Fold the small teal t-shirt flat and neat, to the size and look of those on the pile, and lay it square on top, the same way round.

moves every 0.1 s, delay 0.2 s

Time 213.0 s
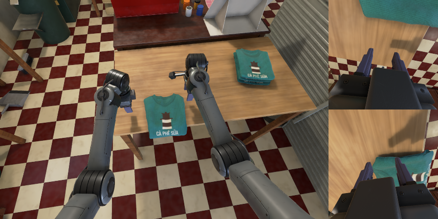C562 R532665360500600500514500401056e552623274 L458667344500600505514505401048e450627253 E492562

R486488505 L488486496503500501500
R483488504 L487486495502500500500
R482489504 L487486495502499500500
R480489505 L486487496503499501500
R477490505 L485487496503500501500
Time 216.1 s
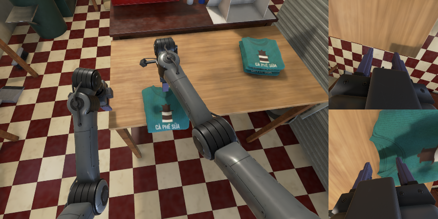C562 R501652366500600500514500401060e535601283 L438649338497599517514517403048e445633247 E492562

hold
hold
hold
R502500501 B500500501
R505500502500501500500 B499500503
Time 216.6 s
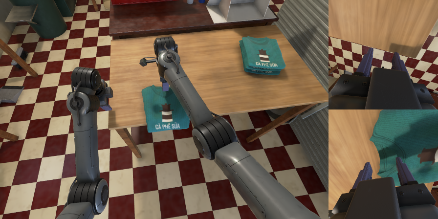C562 R501652366500600500514500401060e535601283 L438649338498599517514517403048e445633247 E492562

R507500502 B498501505
R509501502500502500500 B497501507
R511501503500502500500 B496501509
R513500504500502500500 B496501511
R516500505500502500500 B495502513
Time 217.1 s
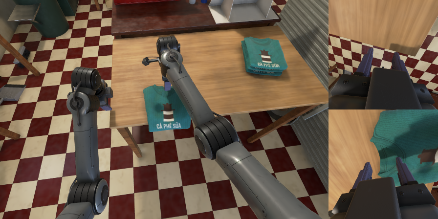C562 R505652368500600500511500401060e537602283 L438649338498599517514517403048e444633246 E492562

R519500506500503500500 B495502514
R520500505500503500500 B494502515
R522500505500503500500 B493502517
R524500506500504500500 B493502519
R525501505500504500500 B493502520
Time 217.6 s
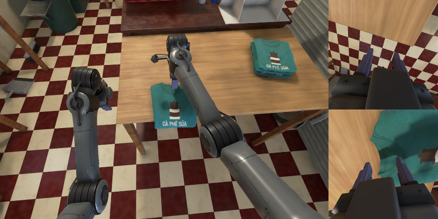C562 R515652371500600500507500400060e541603284 L438649338498599517514517403048e444633246 E492562

R527501506500504499500 B492502520
R528500506500504499500 B492503521
R530500505500505500500 B491503522
R529500505500505500500 B491503523
R531500504500504500500 B491503523
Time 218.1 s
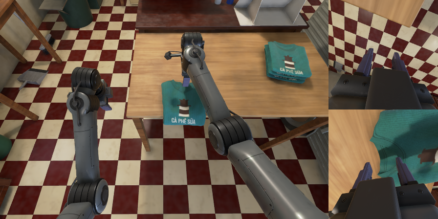C562 R530652374500600500498500400060e548604286 L438649338498599517514517403048e444633246 E492562

R531500504500504500500 B491502523
R531501504500505500500 B491502523
R532500503500505500500 B491503524
R531500502500505500500 B491503523
R529500501500504500500 B491503523
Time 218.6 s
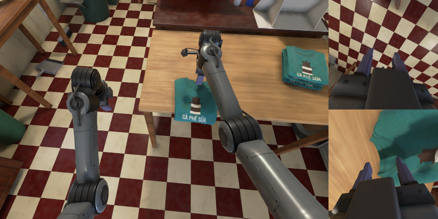C562 R547652376500600500489500401060e556605287 L438649338498599517514517403048e444633246 E492562

R530500501500504500500 B492503522
R530500501500505500500 B492502521
R527500501500504500500 B492502520
R526500500500504500500 B492502520
R524500499500504500500 B493502519
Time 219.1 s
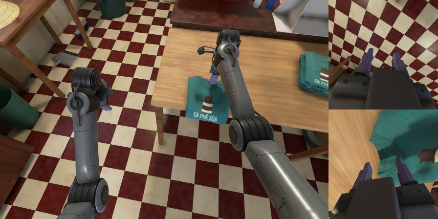C562 R564652377500600500481500402060e564605288 L438649338498599517514517403048e444633246 E492562

R523500499500503500500 B494502517
R521500500500503499500 B494502516
R520500499500503499500 B494502514
R516500498500502500500 B495502512
R514500498500502500500 B496502511
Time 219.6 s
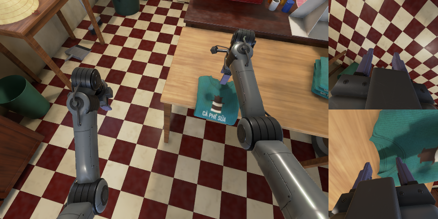C562 R577652377500600500474500403060e570605287 L438649338498599517514517403048e444633246 E492562

R512499500501502500500 B497501509
R510500500 B497501507
R508500499500501500500 B498500506
R504500499 B499500504
hold
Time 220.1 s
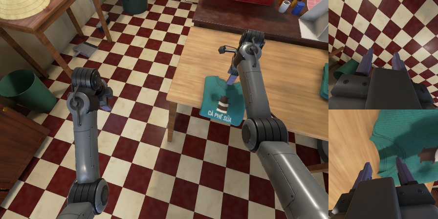C562 R584652376500600500471500404060e573606287 L438649338498599517514517403048e445633247 E492562

hold
hold
hold
hold
hold
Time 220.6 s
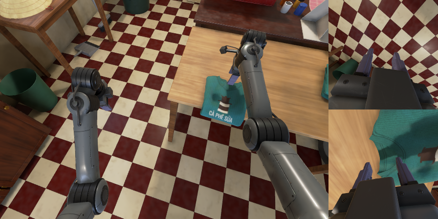C562 R584652376500600500471500404060e573606287 L438649338498599517514517403048e445633247 E492562

L500499500
R500501500e500497500 L500496500e500497500
Re499493499 L500492500e500492500
Re499489499 L500488500e500488500
Re498487499 L500486500e500485500
Re498484499 L500484500e500483500
